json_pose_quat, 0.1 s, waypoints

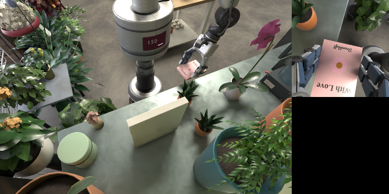R 413 71 986, 2 -42 -91, -100 -5 0, 89. Camera 804 -331 1534, -50 20 -84, 41 91 -2
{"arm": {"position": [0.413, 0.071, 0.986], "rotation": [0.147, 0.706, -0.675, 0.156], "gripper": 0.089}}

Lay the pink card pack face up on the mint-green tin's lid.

{"arm": {"position": [0.395, -0.029, 1.009], "rotation": [0.150, 0.701, -0.680, 0.153], "gripper": 0.084}}
